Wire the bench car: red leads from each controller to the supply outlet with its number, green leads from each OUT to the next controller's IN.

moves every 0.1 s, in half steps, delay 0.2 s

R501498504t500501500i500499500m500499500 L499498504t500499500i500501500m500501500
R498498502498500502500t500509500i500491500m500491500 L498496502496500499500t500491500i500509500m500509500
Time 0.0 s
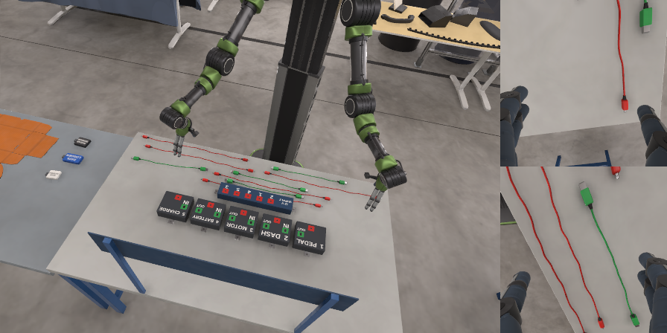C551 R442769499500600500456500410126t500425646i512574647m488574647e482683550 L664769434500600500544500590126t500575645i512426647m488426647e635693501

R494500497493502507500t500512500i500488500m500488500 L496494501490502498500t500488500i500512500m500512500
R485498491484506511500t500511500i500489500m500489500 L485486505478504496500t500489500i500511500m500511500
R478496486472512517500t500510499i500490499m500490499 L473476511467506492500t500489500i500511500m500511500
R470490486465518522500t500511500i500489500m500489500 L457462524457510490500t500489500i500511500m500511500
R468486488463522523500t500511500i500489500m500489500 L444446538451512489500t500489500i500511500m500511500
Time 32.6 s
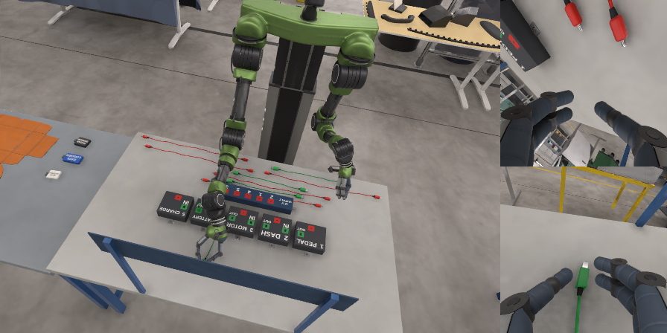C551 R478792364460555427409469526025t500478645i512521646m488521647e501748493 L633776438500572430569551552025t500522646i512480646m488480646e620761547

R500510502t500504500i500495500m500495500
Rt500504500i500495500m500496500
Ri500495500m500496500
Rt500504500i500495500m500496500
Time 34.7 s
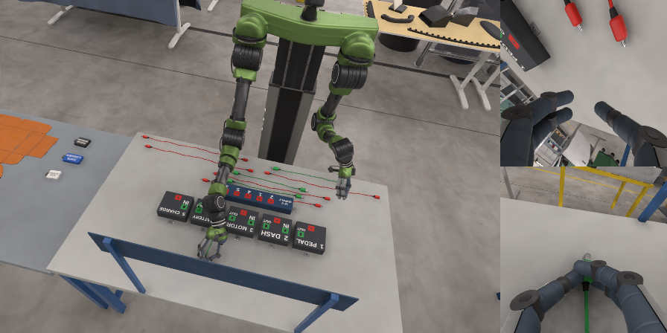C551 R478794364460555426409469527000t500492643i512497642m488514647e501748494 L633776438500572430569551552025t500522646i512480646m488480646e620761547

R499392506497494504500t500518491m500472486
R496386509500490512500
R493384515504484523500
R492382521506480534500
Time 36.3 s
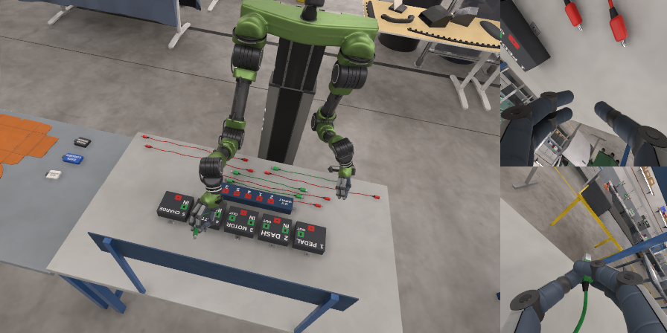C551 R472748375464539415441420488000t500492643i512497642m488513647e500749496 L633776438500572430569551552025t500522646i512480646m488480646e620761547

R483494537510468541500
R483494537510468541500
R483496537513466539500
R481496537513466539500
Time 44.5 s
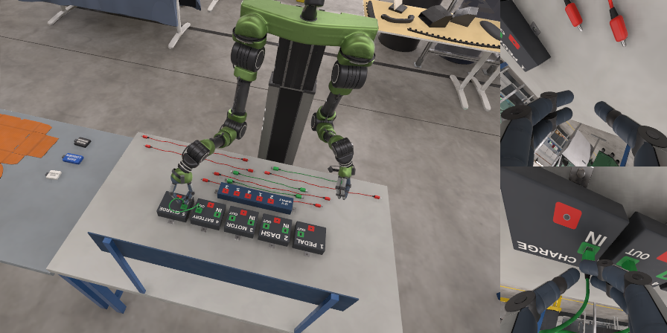C551 R448778423501586449597513523006t500487644i512504642m488515647e502762527 L633776438500572430569551552025t500522646i512480646m488480646e620761547

Rt500503501i500496501m500495500
Ri500494500
Rt500504500m500495500
Rt500505500i500493499m500495500
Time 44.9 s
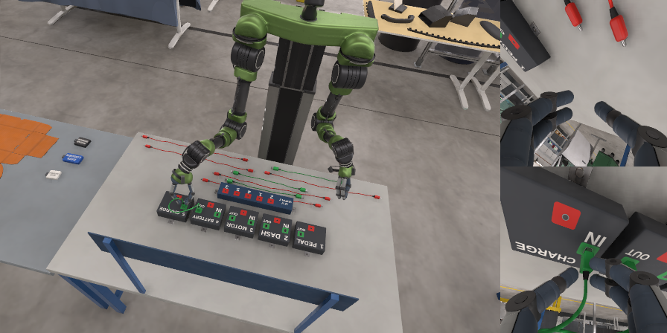C551 R448778422501586449597512523011t500486645i512514647m488513647e502762527 L633776438500572430569551552025t500522646i512480646m488480646e620762547

Rt500505500i500493499m500495500
Rt500505500m500495500
Rt500503499i500497499m500498499
Rt500507497i500493498m500494498
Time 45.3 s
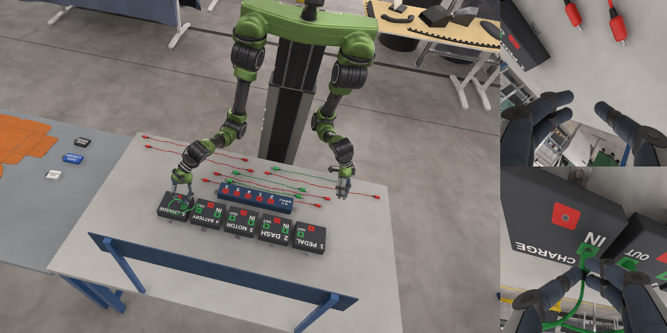C551 R448778423501586449597512523002t500490646i512509647m488508647e502762527 L633776438500572430569551552025t500522646i512480646m488480646e620762547

Ri500493497
R500502500t500507497
R500504500
R500508500
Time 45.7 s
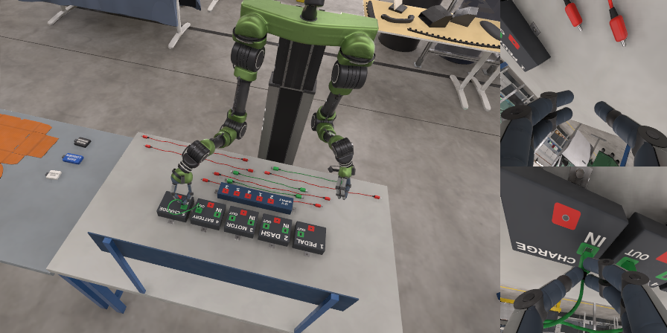C551 R448778423501586449597512523000t500491646i512508647m488507647e502762527 L633776438500572430569551552025t500522646i512480646m488480646e620762547

R500510500
hold
hold
R500510500
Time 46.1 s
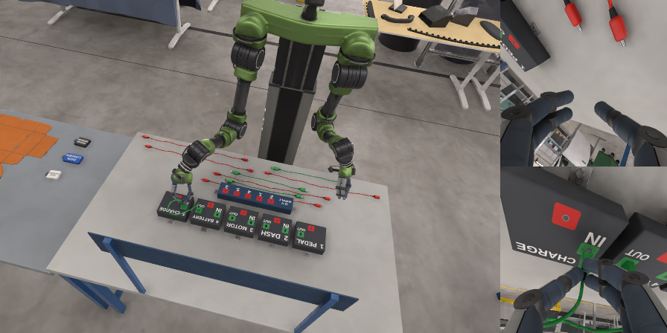C551 R448778423501586449597513523000t500492645i512507646m488507647e502762527 L633776438500571430569551552025t500522646i512480646m488480646e620762547

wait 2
R502514502
R505520505
R505524505
R505528505
hold
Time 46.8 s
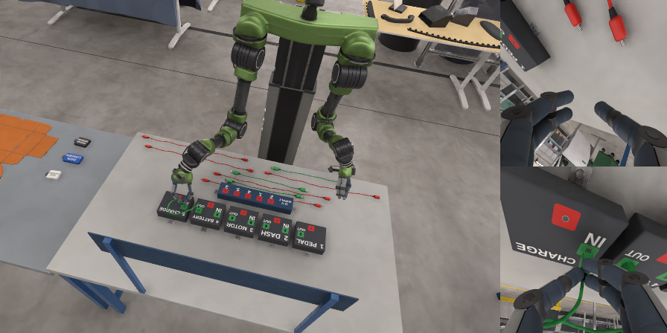C551 R448778423501586448597513523000t500492645i512506646m488507647e502762527 L633776438500571430569551552025t500522646i512480646m488480646e620762547

hold
hold
R504524501
hold
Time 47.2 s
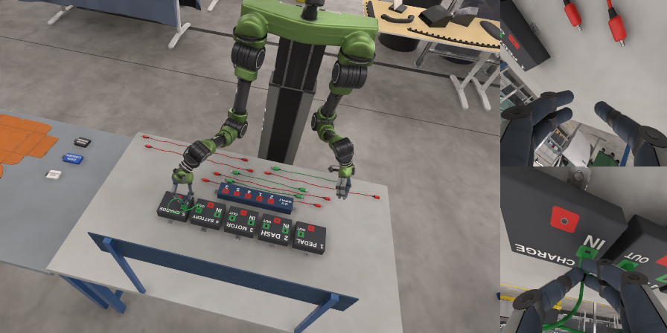C551 R449779423500585448596514523000t500491645i512506646m488507647e503762528 L633776438500571430568551552025t500522646i512480646m488480646e620761547

hold
R505532505
R507540507
R509540506
R508532500
R507532495
R505532493
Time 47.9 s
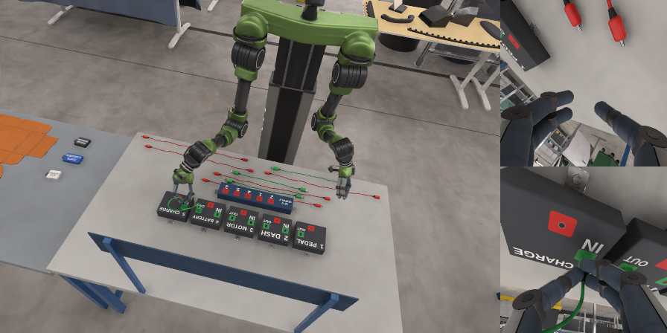C551 R449780424500585447596514522000t500491645i512504645m488507647e504763529 L633776438500571430568551552025t500522646i512480646m488480646e620762547

R501532494505500497500
R499530496
R498532498
R500532500
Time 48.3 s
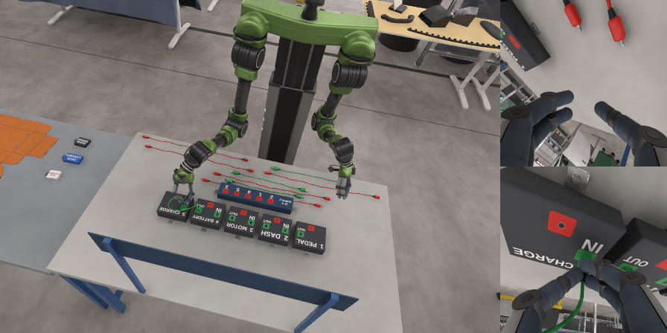C551 R449780424500585447596514522000t500491645i512504645m488507647e504763529 L633776438500571430568551552025t500522646i512480646m488480646e620761547

hold
R504530499
hold
hold
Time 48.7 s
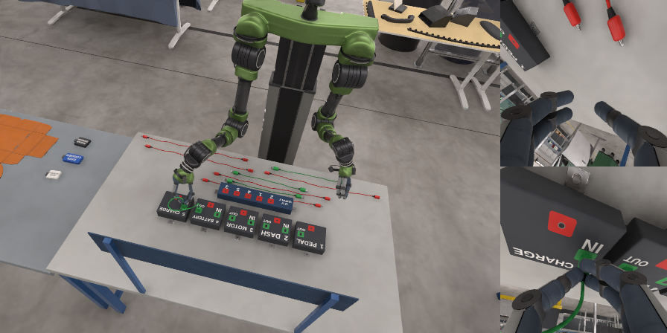C551 R449780424500585447596514522000t500491645i512504645m488507647e504763529 L633776438500571430568551552025t500522646i512480646m488480646e620762547

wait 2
R502532500
R501532504
hold
R501528504m500495498
R501514504t500502499i500503501m500499499
R501498506t500493500i500511501m500508499 L498500498
R502486513502500498500t500488501i500517502m500513500 L507500497498494502500
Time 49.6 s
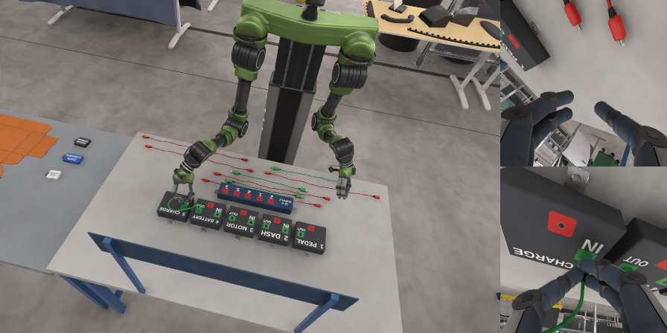C551 R449780424500585447596514522000t500491645i512504645m488507647e504763530 L633776438500571430568551552025t500522646i512480646m488480646e620762547

R502474523498500502500t500487501i500515501m500514500 L517498497493488505500
R499452547493502503500t500491501 L534500492488478510500
R498440573493506503500t500496500i500504500m500504500 L547502487483468515500
R493448598493510505500t500499500 L559504479478462518500
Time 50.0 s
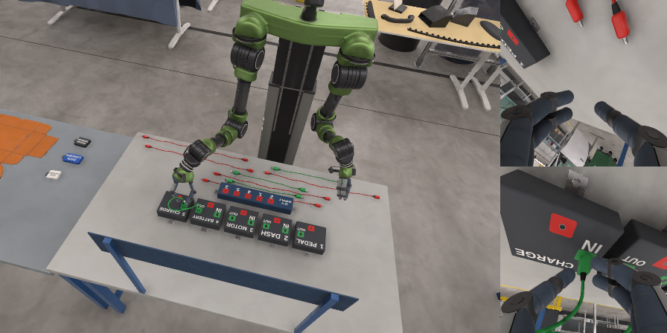C551 R449778426500585448597513522022t500480645i512519647m488519646e504763530 L634776437502570429566553554025t500522646i512480646m488480646e620762547

R490468614493514505500 L564506476476458520500
R487492620493518505500 L566506474476456520500
R486508615493520505500 L570504477476454520500
R490514596495518503500 L571504479476454520500
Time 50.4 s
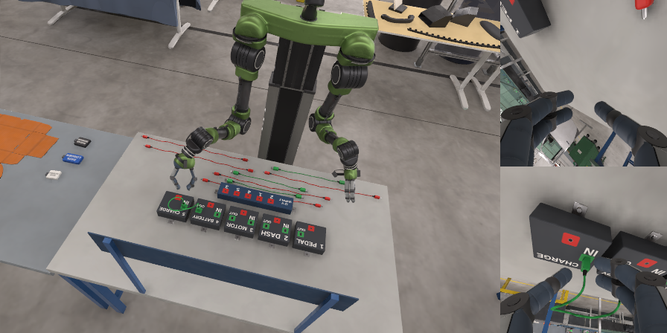C551 R448771440495583445597516517027t500477646i512521647m488521646e508764538 L643776434510563423550564558025t500522646i512480646m488480646e617762546

R492514572495514503500 L573504481476454520500
R495510546 L574506484476456520500
L574506484476456520500
L576506486476456520500
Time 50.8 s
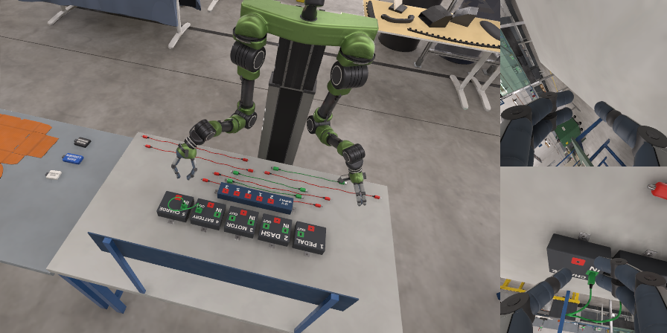C551 R446773454489581443598518507027t500477646i512521647m488521646e516765550 L654777430523554419528576559025t500522646i512480646m488480646e615762543

R499500504 L576504488476456520500
L577504492476456520500
L578504495476454520500
L580504495476456520500
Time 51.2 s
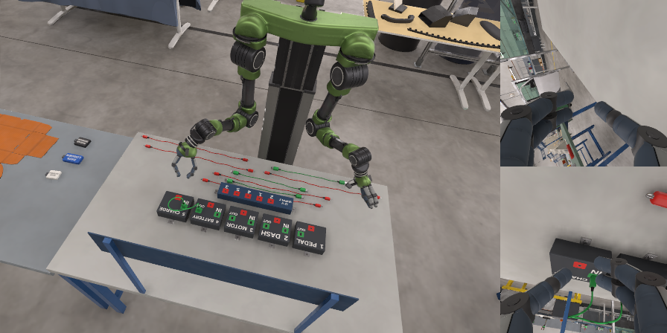C551 R445774456488581443598519506027t500477646i512521647m488521646e517764553 L664778428534548419509584554025t500522646i512480646m488480646e613763540

L580504497476456520500
L580504499476456520500
L581504501474456519500
L580504505474456519500
